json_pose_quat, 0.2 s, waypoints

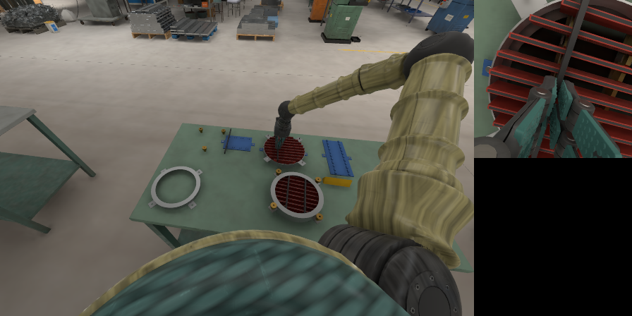R 682 -548 61, 1 1 -100, -55 -84 -1, 6. Base. Camera 121 -33 776, 60 -27 -76, -41 -91 0
{"arm": {"position": [0.682, -0.548, 0.061], "rotation": [0.004, -0.959, 0.284, -0.002], "gripper": 0.006}, "base": [0.000, 0.000, 0.000]}

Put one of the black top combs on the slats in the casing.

{"arm": {"position": [0.681, -0.549, 0.060], "gripper": 0.021}}
